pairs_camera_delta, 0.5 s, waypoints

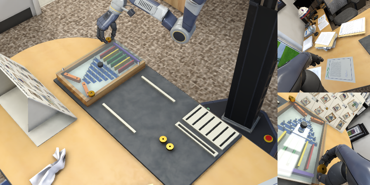R -141 -249 1696, 4 66 75, -87 39 -29, 19, tips 15 29 124, 24 62 125, 7 64 126, -10 43 56, -22 41 51. L 526 9 990, 4 65 76, 58 -64 51, 96, tips 15 12 123, 21 -106 124, 4 -106 125, -13 -107 122, -28 -104 102. Base. Camera 1189, -4 -65 -76

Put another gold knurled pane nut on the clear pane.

R: position x=+0 y=+1 z=-1 rotation rx=+2.4 ry=+39.2 rz=+44.7 grip=-15 thumb thumb_x=+3 thumb_y=+18 thumb_z=-6 index index_x=-1 index_y=-7 index_z=-2 middle middle_x=-1 middle_y=-10 middle_z=-4 ring ring_x=+0 ring_y=+0 ring_z=+0 little little_x=+0 little_y=+0 little_z=+0 | L: position x=+0 y=+0 z=+0 rotation rx=+0.1 ry=-0.1 rz=+0.1 | base forward=+0 left=+0 turn_left=+0.0
